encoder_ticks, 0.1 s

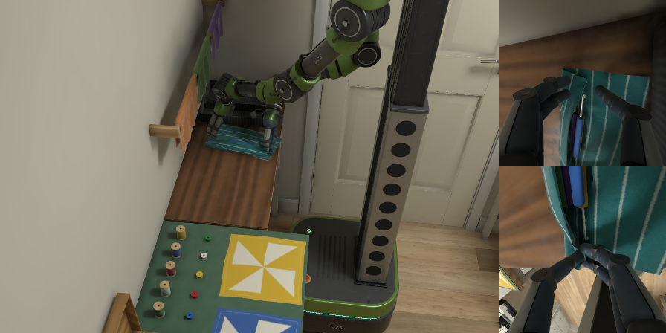R joints -7 -16 84 68 -65 78, 341 -47 28, 5 36 -93, -19 -91 -37, 0, tips 0 -7 146, 12 5 148, -12 5 147. L joints -35 28 42 23 -50 96, 555 -94 46, 29 21 -93, -17 -95 -27, 35, tips 0 26 145, 12 -26 147, -12 -25 147. Torso joints 784. Base. Camera 181 1669 1506, 10 -73 -68, -99 -13 0
1970,1867,3000,2820,1310,2941,0,0,-7,146,12,5,148,-12,5,147,1651,2362,2521,2314,1478,3136,35,0,26,145,12,-26,147,-12,-25,147,784,0,0,2048

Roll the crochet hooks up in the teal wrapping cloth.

1970,1867,3000,2820,1310,2941,0,0,11,137,12,-9,141,-12,-7,141,1663,2316,2607,2354,1461,3107,35,0,27,145,12,-26,147,-12,-26,147,784,0,0,2048
